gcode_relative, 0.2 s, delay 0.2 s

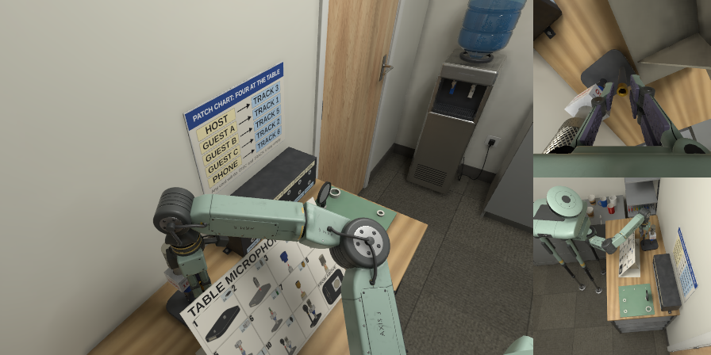R 705 66 174, 0 0 -100, -95 31 0, 26. Base. Camera 266 166 828, 62 -45 -64, -62 -78 -6

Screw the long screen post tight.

G91 G1 X-0.1 Y0.9 Z0.4 A0.1 B0.0 C23.8 S25.7
